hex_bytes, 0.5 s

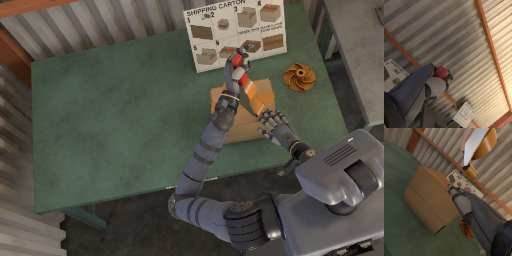R 126 1518 571, -23 90 37, -48 -44 76, 24, tips 56 104 74, 26 137 103, 4 149 107, -17 139 103, -40 122 86. L 57 1126 692, 84 -20 50, 53 19 -82, 0, tips 38 -79 96, 25 -74 127, 5 -36 71, -8 -31 69, -21 -34 94. Base. Camera 1674, -11 92 37, 99 12 0

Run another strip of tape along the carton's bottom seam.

4197395BA887A8B61BB2880080080080D8377C97FF8267DA7F882F7D780080080083CAC79E859F838863FFF800800800800800800800800800800800800800800800800800800
